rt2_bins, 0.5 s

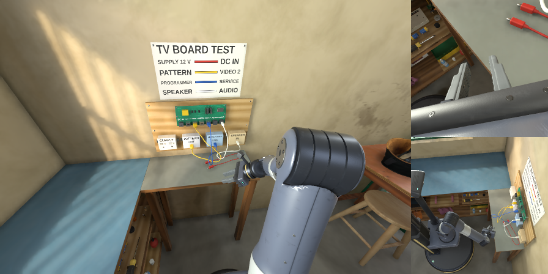R 480 -20 829, 38 67 -64, 90 -43 9, 32. Base. Head -8 32. Camera 29 141 1358, 84 -12 -53, -14 -99 0

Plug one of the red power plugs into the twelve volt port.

0 185 132 123 127 123 151 182 128 128 128 128 128
